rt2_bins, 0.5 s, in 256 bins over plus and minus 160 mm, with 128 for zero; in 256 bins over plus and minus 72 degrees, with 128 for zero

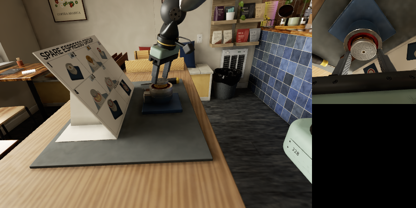R 469 -308 964, 24 -17 -96, 58 81 0, 56. Camera 438 290 1166, 8 -88 -46, -100 -5 -7

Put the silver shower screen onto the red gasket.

0 129 125 122 128 128 128 134
